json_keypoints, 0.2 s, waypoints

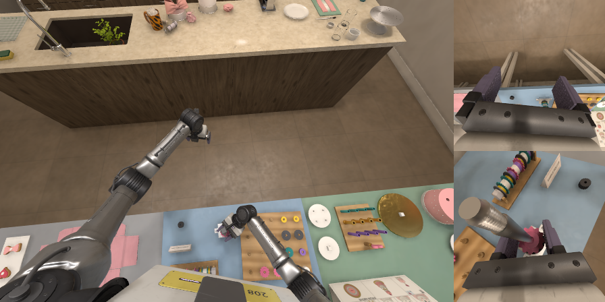R 118 7 123, -61 51 -60, 64 77 0, 46. L 543 202 273, 0 0 -100, 0 -100 0, 94. Base. Camera 215 8 1002, 36 5 -93, 15 -99 0
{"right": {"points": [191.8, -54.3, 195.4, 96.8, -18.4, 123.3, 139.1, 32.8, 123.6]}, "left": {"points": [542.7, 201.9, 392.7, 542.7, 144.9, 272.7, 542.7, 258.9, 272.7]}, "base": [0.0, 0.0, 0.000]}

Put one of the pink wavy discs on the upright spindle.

{"right": {"points": [191.7, -54.1, 194.9, 92.2, -24.1, 122.5, 144.1, 38.6, 122.8]}, "left": {"points": [542.5, 201.9, 392.6, 542.6, 144.9, 272.6, 542.5, 258.9, 272.6]}, "base": [0.0, 0.3, 0.000]}
